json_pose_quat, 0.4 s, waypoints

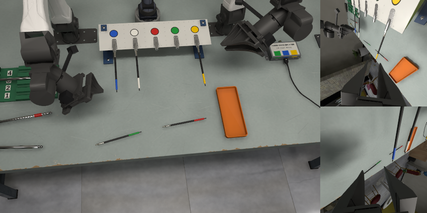R 375 -200 119, 22 57 -79, -13 82 56, 54. L 280 217 199, 35 -74 -57, 0 61 -79, 30. Camera 807 -85 940, -41 9 -91, 11 99 5
{"right": {"position": [0.375, -0.200, 0.119], "rotation": [0.127, -0.030, 0.945, 0.300], "gripper": 0.054}, "left": {"position": [0.280, 0.217, 0.199], "rotation": [0.161, -0.080, 0.883, -0.433], "gripper": 0.030}}

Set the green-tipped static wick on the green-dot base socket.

{"right": {"position": [0.408, -0.174, 0.099], "rotation": [0.145, -0.258, 0.914, 0.278], "gripper": 0.049}, "left": {"position": [0.280, 0.217, 0.200]}}
